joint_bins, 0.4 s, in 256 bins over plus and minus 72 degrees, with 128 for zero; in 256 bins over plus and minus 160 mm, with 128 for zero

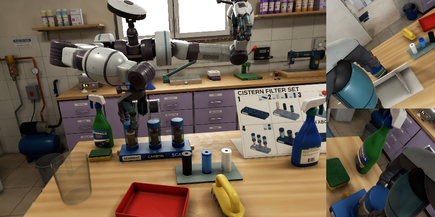R joints 114 12 -105 77 116 -110 -150, 667 9 161, 0 1 -100, -82 -57 0, 49, tips 23 19 153, 30 90 155, 5 88 154. L joints 9 78 61 118 89 -105 19, 431 563 488, 0 0 -100, -100 0 0, 119, tips 21 14 152, 30 -130 154, 6 -130 154. Torso joints 509. Base. Camera 1613 166 522, -95 0 -31, 2 100 -7

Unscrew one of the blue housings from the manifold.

128 128 128 127 129 128 130 112 128 112 131 128 138 130 127 134 130 128 128 128 128 128 128 128 255 128 128 128 128 128 128 128 128 128 128 128 128 128
